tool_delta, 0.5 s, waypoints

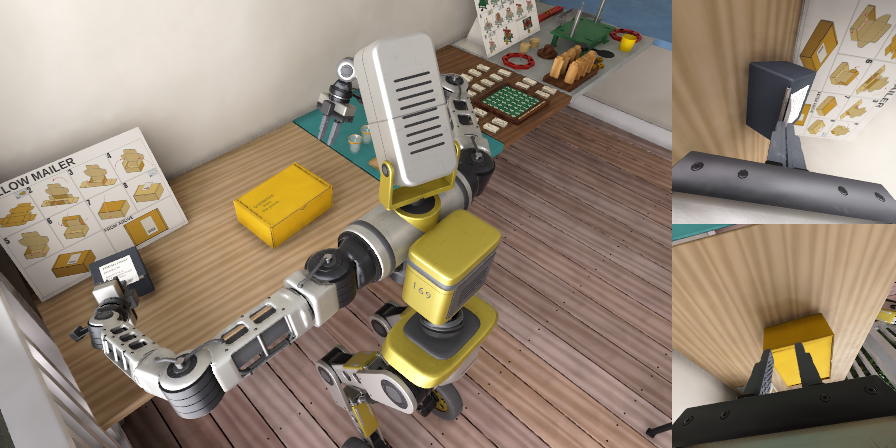R -38 829 1150, -31 91 -29, 68 0 -73, 30. L -520 901 661, -28 46 84, -25 -88 40, 0. Base. Camera 1773, -1 72 69, 100 1 0

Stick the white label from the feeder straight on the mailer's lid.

R500500500 L500552496500500500500 B500500500
